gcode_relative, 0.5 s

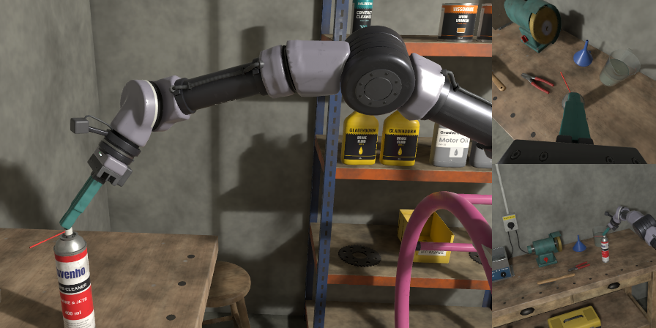R 314 -993 234, 33 -54 -77, -85 -52 0, 0. Camera 1029 -647 587, -95 -5 -32, -5 100 1

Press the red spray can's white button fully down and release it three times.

G91 G1 X-0.2 Y-0.8 Z16.1
